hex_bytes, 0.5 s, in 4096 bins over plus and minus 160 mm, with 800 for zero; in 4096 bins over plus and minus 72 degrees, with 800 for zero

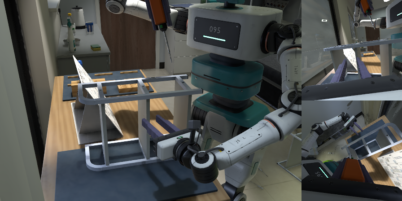R 42 189 1020, 24 91 -32, -89 34 30, 42. L 5 444 779, -49 0 87, 87 1 49, 40. Base. Camera 675, 0 43 90, 100 0 0

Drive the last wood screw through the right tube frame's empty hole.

88B4B7B705F06E8870C07800800800800800800B08800800800
